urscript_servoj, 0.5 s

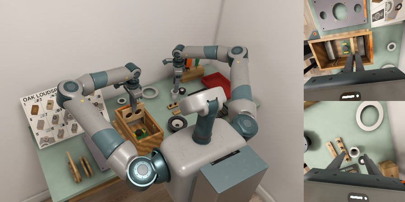R joints 108 39 -119 82 -73 75 -25, 691 -315 908, 0 0 -100, 89 -46 0, 75. L joints 110 22 -104 104 -74 80 -9, 561 47 971, 0 0 -100, 100 5 0, 8. Torso joints 636. Base. Camera -396 460 1990, 64 -36 -68, -47 -88 2
servoj([1.8905, 0.6873, -2.0759, 1.4387, -1.2776, 1.3144, -0.4429]) # right
rq_move(106) # right
servoj([1.9128, 0.3782, -1.8067, 1.8140, -1.2924, 1.3965, -0.1500]) # left
rq_move(239) # left
set_torso([0.636])
set_base([0.000, 0.000, 0.0000])

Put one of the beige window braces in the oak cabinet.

servoj([1.8335, 0.3745, -1.8487, 1.8337, -1.3850, 1.3353, -0.1203]) # left
rq_move(244) # left
